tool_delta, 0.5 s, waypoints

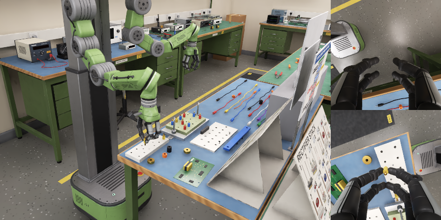R -50 594 977, 1 100 0, -61 1 79, 7, tips 19 -11 146, 18 12 145, -18 5 143, -18 -6 143. L 189 551 1850, 0 100 0, 84 0 55, 30, tips 18 23 146, 18 -23 147, -18 -23 147, -18 23 147. Base. Camera 1472, 1 43 90, 100 -3 0

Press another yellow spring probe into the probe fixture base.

R410521461500501559493t500510495i500484493m500490495r500510495 L500500500500500500501t500500501i500500500m500500500r500500500 B500500500
